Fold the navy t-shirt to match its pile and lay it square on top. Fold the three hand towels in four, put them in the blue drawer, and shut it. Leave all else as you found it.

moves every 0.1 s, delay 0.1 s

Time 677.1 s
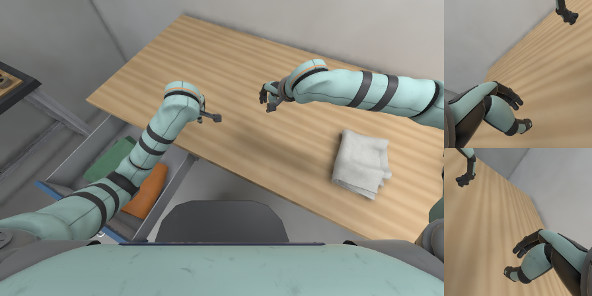C565 R541609338500600500469500595028t513519604i518560606m504559605e616556285 L486614331500600500497500400028t513481604i518440605m503441605e436611270 E500557

B500501544
B500501552
B500500559
B500500565
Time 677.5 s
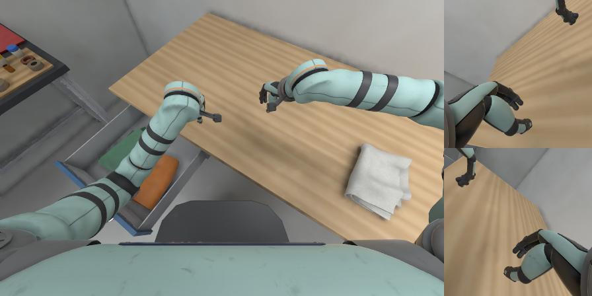C565 R542609338500600500469500595028t513519604i518560606m504559605e616556285 L487614331500600500497500400028t513481604i518440605m503441605e436611270 E500557

B500501571
B500501575
B500500577
B500500579
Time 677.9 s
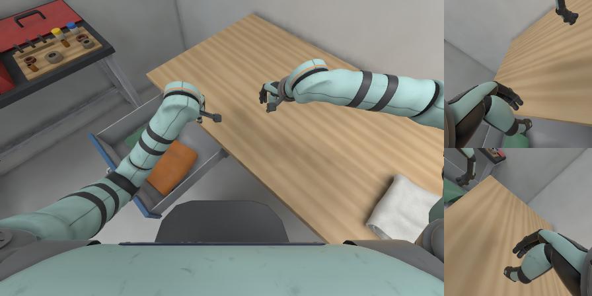C565 R541609338500600500469500595028t513519604i518560606m504559605e616556285 L487614331500600500497500400028t513481604i518440605m503441605e436611270 E500557

B500501580
B500501579
B500500577
B500500574
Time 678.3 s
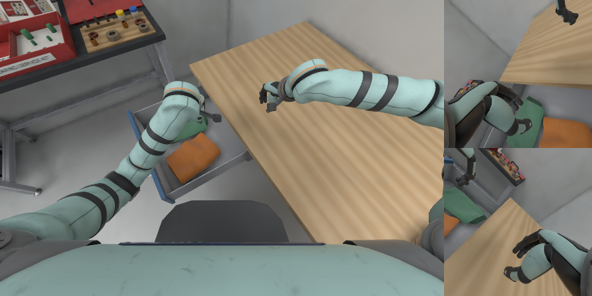C565 R542609338500600500469500595028t513519604i518560606m504559605e616556285 L487614331500600500497500400028t513481604i518440605m503441605e436611270 E500557

B500501570
B500501565
B500500559
B500500551
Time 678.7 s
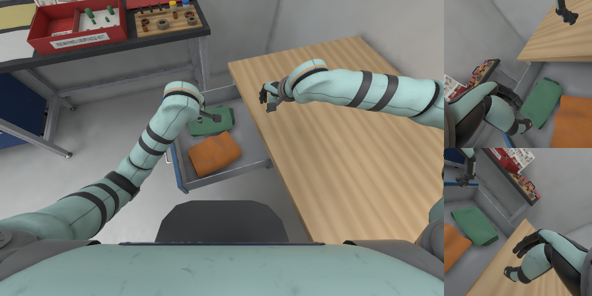C565 R542609338500600500469500595028t513519604i518560606m504559605e616556285 L487614331500600500497500400028t513481604i518440605m503441605e436611270 E500557

B500501543
B500501535
B500500526
B500500517
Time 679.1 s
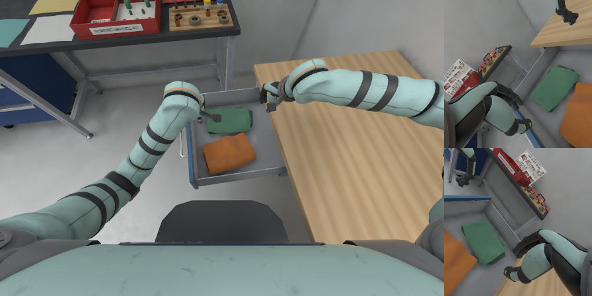C565 R542609338500600500469500595028t513519604i518560606m504559605e616556285 L487614331500600500497500400028t513481604i518440605m503441605e436611270 E500557

hold
hold
hold
hold
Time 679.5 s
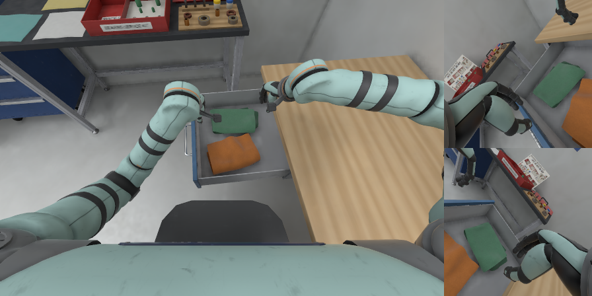C565 R542609338500600500469500595028t513519604i518560606m504559605e616556285 L487614331500600500497500400028t513481604i518440605m503441605e436611270 E500557

hold
R498505499498499500500 L501505498498499500500
R496513499497499499500 L503512496496498500500
R495521499495498499500 L505519495495497500500e501501498
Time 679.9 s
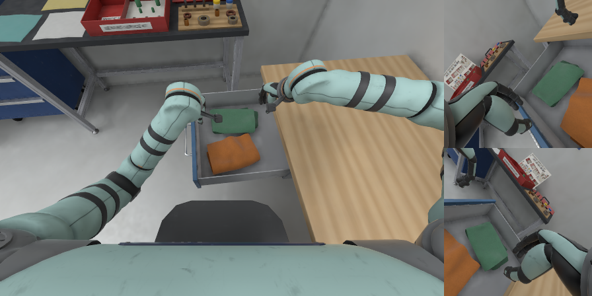C565 R541611338500600498468502595028t513519604i518560606m504559605e616556285 L487616330500600498498498400028t513481604i518440605m503441605e437611270 E500557

R494527499493497499500 L506524495493496500500e495498502
R494530499492497498500 L506527495492495500500e498499502
R494530499493497498500 L506527495492495500500e503502499
R494529499493497499500 L505527495492495499500e505502497
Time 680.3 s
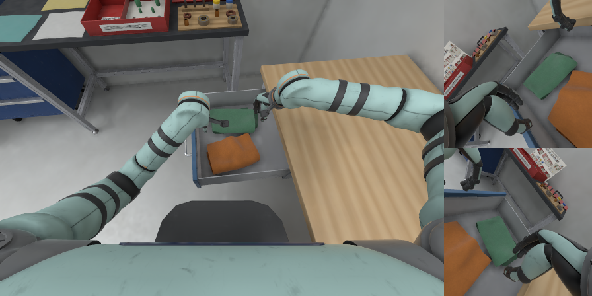C565 R539624338503599487465513593028t513519604i518560606m504559605e612562287 L490627328500599487504487401028t513481604i518440605m503441605e437611269 E500557

R494529499493497499500 L505527496492496499500e500498502
R495530499493497498500 L504528497493496500500e496495507
R495530500493498498500 L503528498493496500500e499497506
R495529500495499499500 L503528499495497500500e501499502
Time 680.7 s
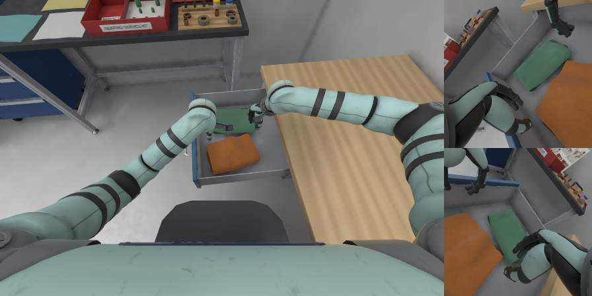C565 R537638337506597476461525589028t513519604i518560606m504559605e606568290 L492641326501597476511476404028t513481604i518440605m503441605e437611270 E500557

R496530499 L502527500498498499500e499500500
R496530498 L502527499e498500500
R496529498 L502528499
R496530498 L501528499
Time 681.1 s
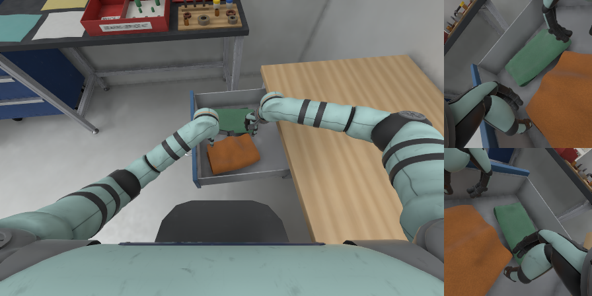C565 R535652337507596472461528588028t513519604i518560606m504559605e600576290 L493654326502596472513472405028t513481604i518440605m503441605e437611270 E500557

R497529499 L501527499
R498523499 L501522499
R498516499 L500515500
R498507499 L500507499
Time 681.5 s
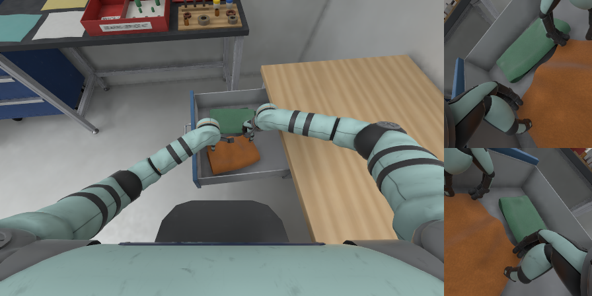C565 R534664337507596472461528588028t513519604i518560606m504559605e595583289 L494665326502596472513472405028t513481604i518440605m503441605e438611269 E500557

R499501499
hold
R500498499
hold
R500501499 L500501500
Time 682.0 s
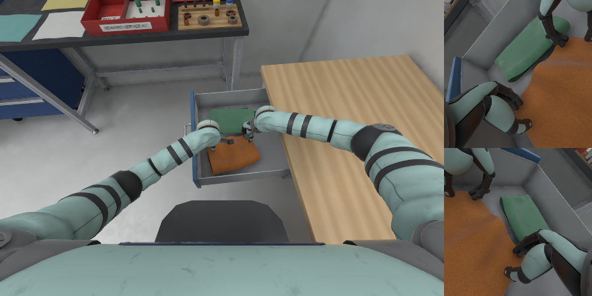C565 R534665337506596473461527588028t513519604i518560606m504559605e594585288 L494666326502596472513472405028t513481604i518440605m503441605e438612269 E500557

R500504499 L500504499
R500506499 L500505499
R499506499 L499505499
R499505499 L499505499
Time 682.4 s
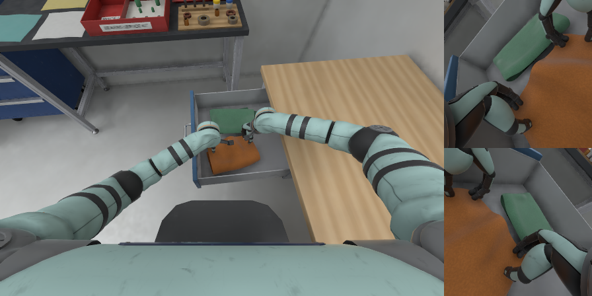C565 R534668337506596473461528588028t513519604i518560606m504559605e594586288 L494669326502596472513472405028t513481604i518440605m503441605e438612269 E500557

R500505499 L500505499
hold
Ri500500499 Lm500498501
hold
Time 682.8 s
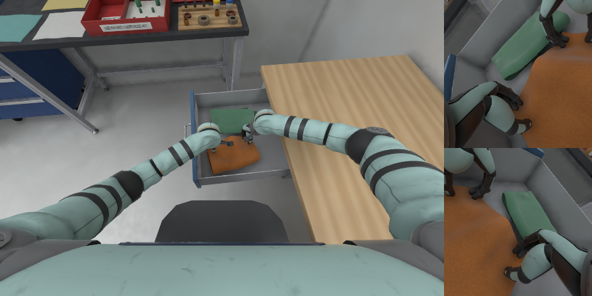C565 R534670337506596473461527588027t513519604i518559605m504559605e593587288 L494670327502596473513473405027t513481604i518441605m503442605e439612269 E500557

Rm499501501 Li500499501
Lt500500501
R501499498 L500500499500501500500
R502499497500501500500m500502500 L500500499500502500500t500499501i501498501m500497501
R502499496500502500500m500502500 L500500499500502500500t500499500
R503499494500503500500i500501501 L500500499499503500500i501497500
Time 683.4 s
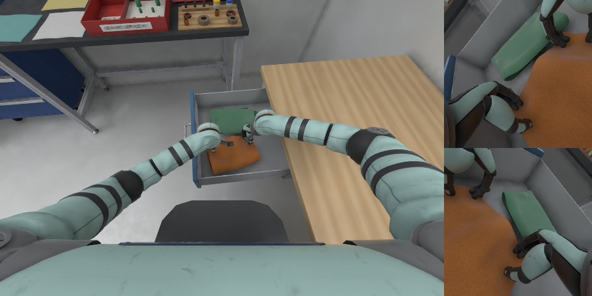C565 R534670337506596473461527588028t513519604i518559605m503559605e593587288 L494670327502596473512473405027t513481605i517442606m503441605e438612269 E500557

R504499493500503500500 L501501499499504500500
R504499493500503500500t500504500i500498500m500498500 L501501499500503500500i500497500
R503499493500503500500t500509499i500495499m500496499 L501500499500503500500
R503500494499503500500t500510498i500494498m500495499 L501500498500504500500i500497501m500497501
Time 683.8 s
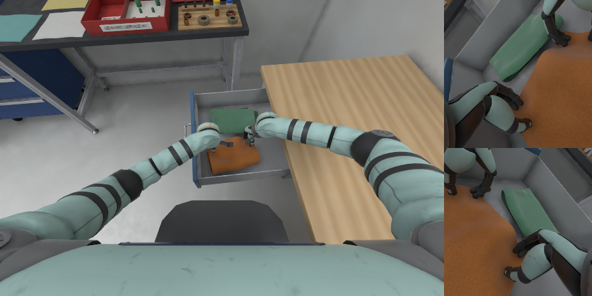C565 R536670334505596473465527590028t513519604i518560605m503560605e596588286 L495670327501596473508473404027t513481605i518441605m504441605e438611270 E500557

R504500494499504500500t500506499i500496499 L501500499500504500500
R504499493500504500500t500501500i500499500 L500500499499503500500
R504498493500503500500t500497501i500501501m500500501 L500501498499503500500i500497500
R503498494500503500500 L500501498500503500500
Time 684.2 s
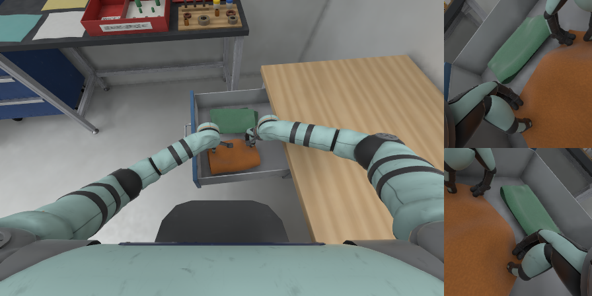C565 R537670332503596472470527591015t513528603i518555604m503555604e598588284 L495670327499596472503473404028t513481605i518441606m503440605e438611270 E500557

R503499494500503500500m500500501 L500500499500503500500
R504499494500503499500 L501501499500504500500
R503499495m500499500 Lt500501499
R502499496500502500500t500499500 L500500499499502500500
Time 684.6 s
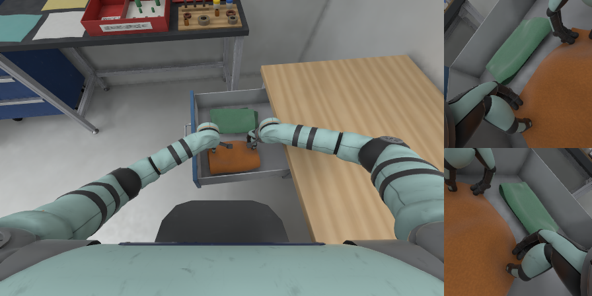C565 R539670329502596472475527593018t513525604i518556605m503555605e600589282 L495670327498596473498473404028t513481605i517440605m503440605e437610271 E500557

Li501497501e498497504
Rt500494501i500504501m500505500
L499501499500500500500t500498500i500501500m500501500
Ri500505500 Lt500493499i500504499m500503499
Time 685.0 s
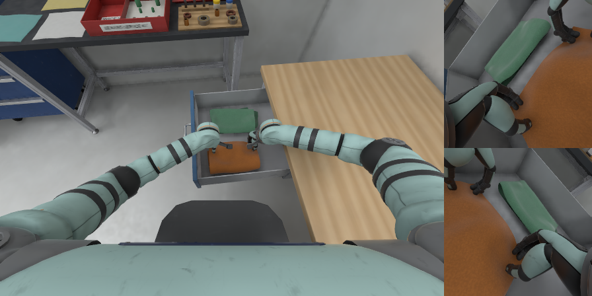C565 R539670328502596472476527593020t513524604i518557605m503555605e601589282 L495670327497596473496472404029t513481604i518440605m504440605e436610272 E500557

Ri500504500m500503500 Lt501489498i499507498m500504498
Lm500503499
Lt500496500i500502500
Rm501502501 Lt500501501m500500501
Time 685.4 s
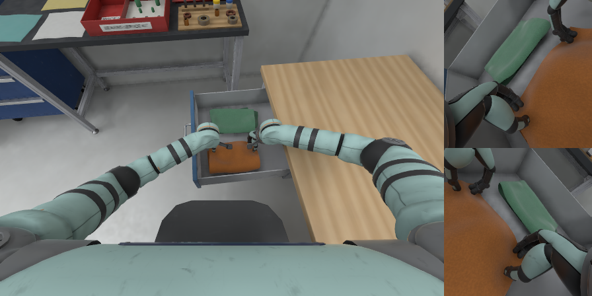C565 R539670328502596472476527593028t513519605i518560605m503559605e601589282 L495671327497596473496473404016t513473603i517446604m504444604e436610272 E500557

Lt499503501i500499501
Lm500500501
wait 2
R499492499t500495500i500506500m500506500 L499492499t500502501i500498501
R499484499t500494500i500508500m499507500 L499483499t500505501i500495501m500496501
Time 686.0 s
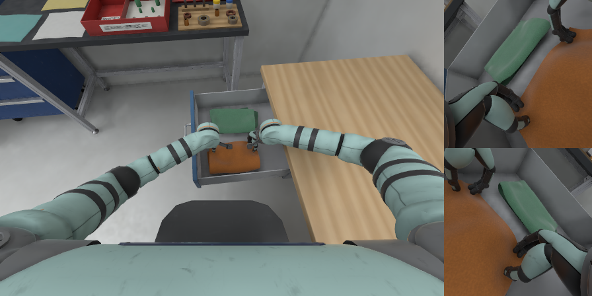C565 R539669328502596472476527593029t513519605i518561605m504561606e601589282 L495670327497596473496472404017t513475603i517446605m504445605e436610272 E500557

R500474499t500495500i500506500m499505500e507485506 L500474499t500509501i500491501m500492501
R500467499i500501500m500501500 L500467499t500510500i500491500m500491500
R500464501501497500500i500498500m500499500 L500466499501498500500
R499464503501494500500 L500468500502495500500t500504500
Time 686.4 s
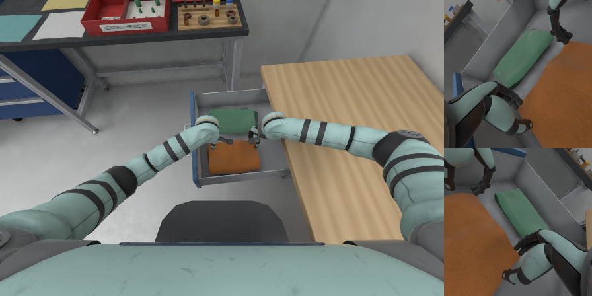C565 R539658328502596473476527593040t513514605i518567605m503566606e604583283 L495659326498596473497473404035t513484604i517437605m504437605e435609272 E500557

R499465506501494500500 L502470501502494500500
R500466510502494500500 L503473501502495500500
R500466513502493501500 L504474502502495500500e508498505
R500468515502492500500 L505474503502494500500e509496507
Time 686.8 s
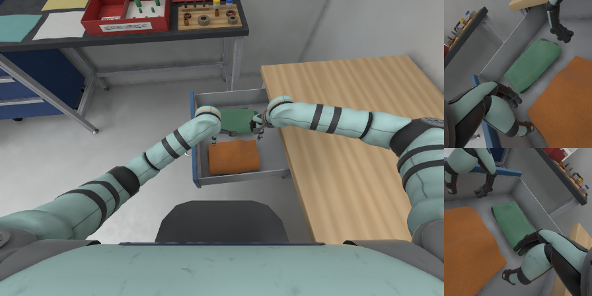C565 R539643332504597476467524591039t513513605i518565605m503566606e608575286 L497646327500597476504476403039t513487604i517435605m504435605e437610272 E500557

R500470517503492500500 L507473503502493499500e509494510
R501471519503491501500 L509473504503492499500e508491514
R503475520502489501500 L511474505503491499500e508487518
R507478522502488500500 L514476505503490498500e508484520
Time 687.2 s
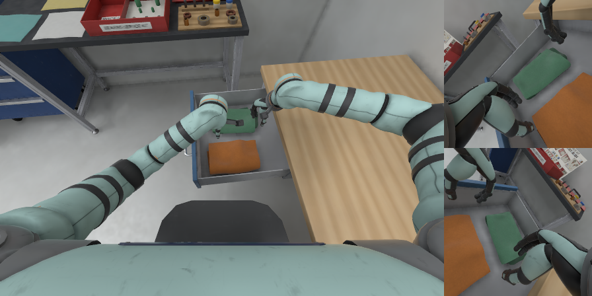C565 R540630341506598481454520587039t513513605i518565605m503566606e609567288 L500635329504598480515480403039t513487604i517435605m504435605e440607276 E500557

R510480524503488500500 L518478506503490498500e511481522
R513482525503488500500 L522478506503490498500e515479523
R515484525502488500500 L525479506503490497500e517476523
R516486526502489501500 L526481507503490497500e518474522
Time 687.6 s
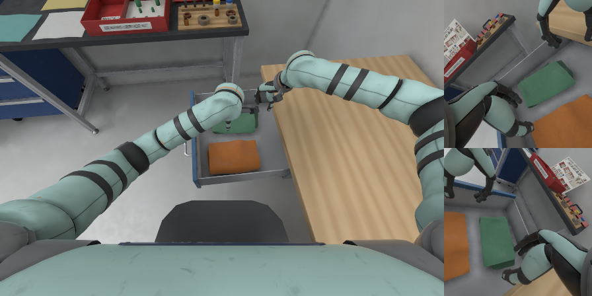C565 R545622352509598485439517577039t513513605i518565605m503566606e608562290 L509626332510598486530483406039t513487604i517435605m504435605e445599285 E500557

R517488526503489501500 L526483507502491498500e522475519
R517490525503490500500 L526484507502492498500e526481512
R514493521502492499500 L521487505502493498500e523488505
R509495515501494499500 L515490503502495498500
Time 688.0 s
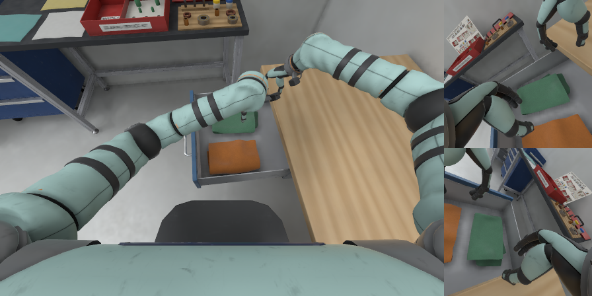C565 R553618363510599490427514567039t513513605i518565605m503566606e606561292 L521619336514599491542485410039t513487604i517435605m504435605e455589292 E500557

R504497507501497500500 L507494501
hold
hold
hold
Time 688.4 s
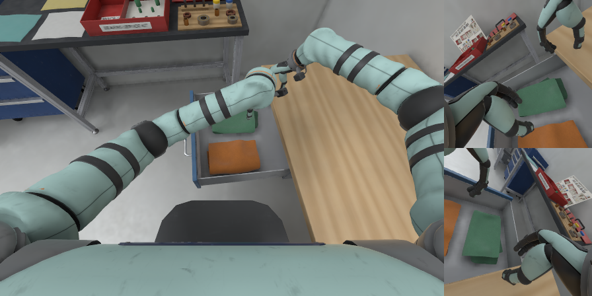C565 R555618367510599491424514564039t513513605i518565605m503566606e604562293 L524618337516598492545486412039t513487604i517435605m504435605e460587293 E500557

hold
B494498496
B483496488
B471494480
B460491472
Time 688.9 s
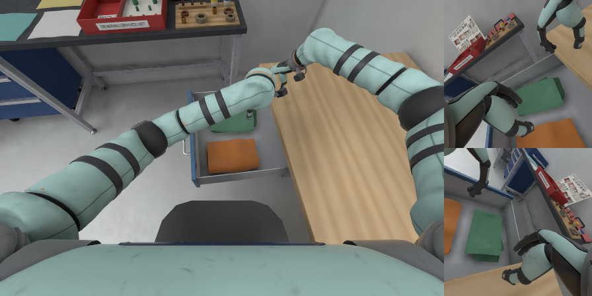C566 R555618365511599490425514564039t513513605i518565605m503566606e605561291 L525618336516598492545485412039t513487604i517435605m504435605e460587290 E500557

B451489466
B444488461
B440487458
B439487456
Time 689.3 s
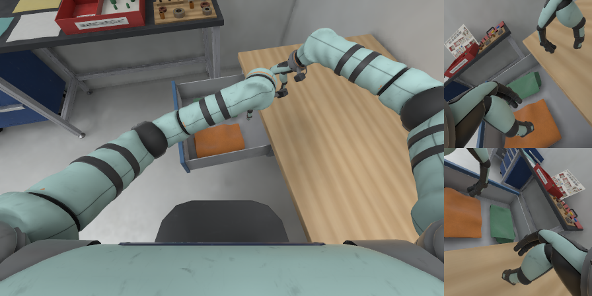C565 R555618366510599491424514564039t513513605i518565605m503566606e604561293 L524618336516598492545486412039t513487604i517435605m504435605e459588292 E500557

B440487457
B443488460
L498499500 B449489464
B457490470
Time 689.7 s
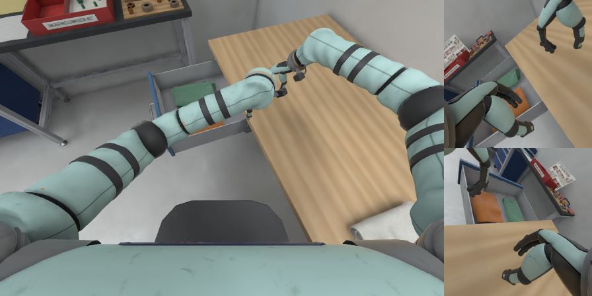C565 R555618367510599491424514564039t513513605i518565605m503566606e603562294 L524618337516598492545486412039t513487604i517435605m504435605e459588293 E500557

B467492477
B479495485
B491498493
B494496494
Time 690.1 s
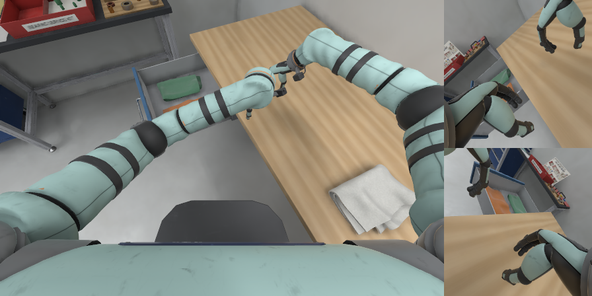C565 R554618368510599491424513564039t513513605i518565605m503566606e602562296 L524617339516599493545486412039t513487604i517435605m504435605e459588295 E500557

B487490488
B478483480
B469476472
B461470465
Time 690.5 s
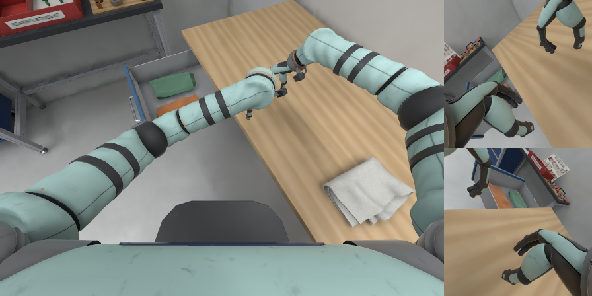C566 R556618365511599490425515564039t513513605i518565605m503566606e606561290 L525618336516598491544485412039t513487604i517435605m504435605e462587289 E500557

B454465459
B451463456
B450463455
B451463455
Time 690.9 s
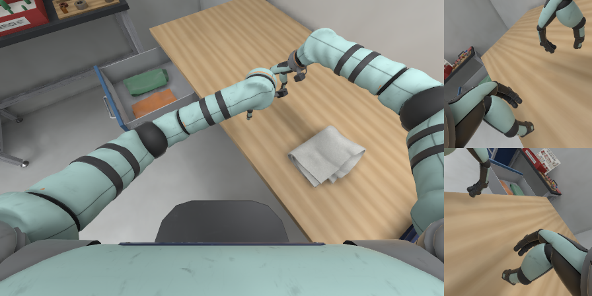C565 R555618366510599491424514564039t513513605i518565605m503566606e604561293 L524618337516598492545486412039t513487604i517435605m504435605e459588292 E500557

B454465458
B459469463
B466474469
B475481477
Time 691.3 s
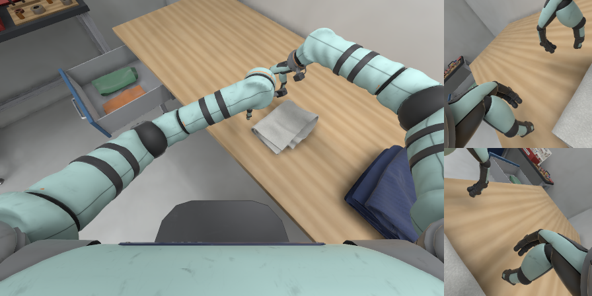C565 R554618367510599491424513564039t513513605i518565605m503566606e602562294 L524618338515599492545486412039t513487604i517435605m504435605e458588293 E500557

B484488485
hold
hold
hold
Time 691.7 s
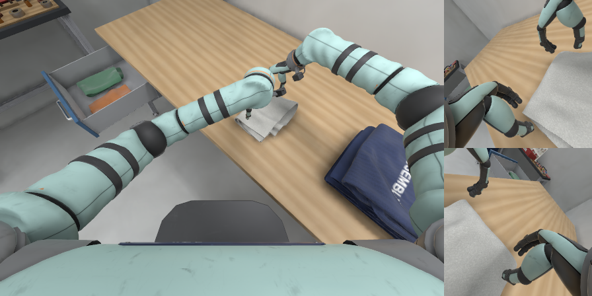C565 R554618368510599491424513564039t513513605i518565605m503566606e602562295 L523618338516598493545486412039t513487604i517435605m504435605e458588294 E500557

hold
hold
hold
hold
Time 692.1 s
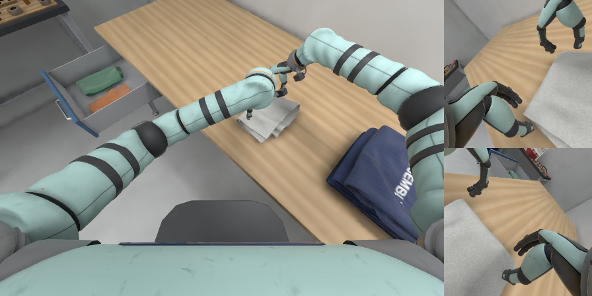C565 R555618366510599491424514564039t513513605i518565605m503566606e604561293 L524618337516598492545486412039t513487604i517435605m504435605e460587292 E500557

hold
hold
hold
R504497493501500502500
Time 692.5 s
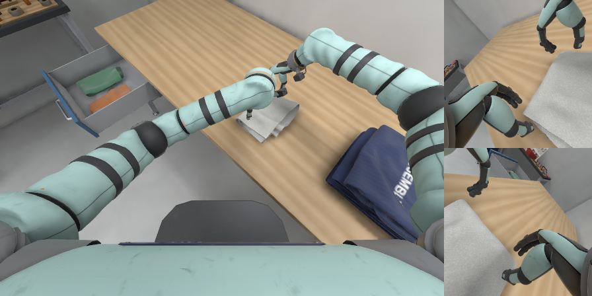C565 R555618367510599491424514564039t513513605i518565605m503566606e604562293 L524618337516598492545486412039t513487604i517435605m504435605e460587292 E500557

R510496487502500505500
R516496480502500508500
R518497476503501510500
R517497474504501512500
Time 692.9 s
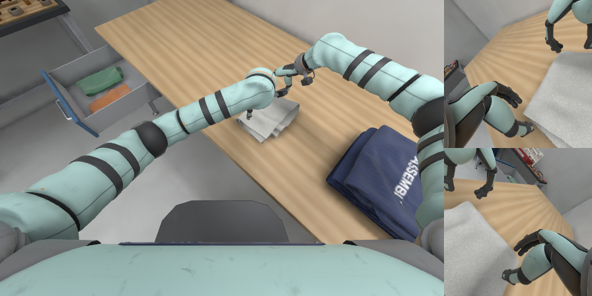C565 R559617362503600493424507564039t513513605i518565605m503566606e611562288 L524618337516598492545486412039t513487604i517435605m504435605e460588292 E500557

R515498473503500513500
R510500473503500513500
R504501473503502513500
R498503472503502512500
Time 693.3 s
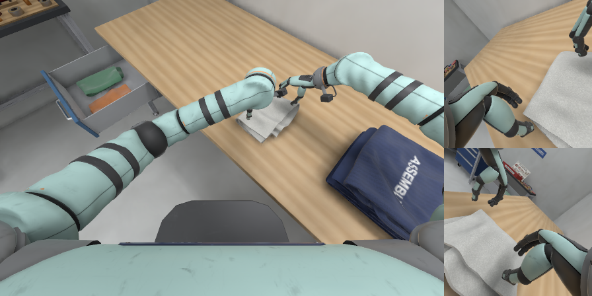C565 R565617351485599499425489565039t513513605i518565605m503566606e623565274 L524618337516598492545486412039t513487604i517435605m504435605e459588293 E500557

R492505471503501512500
R486507472502501511500
R483508475502502510500
R480510477502501508500
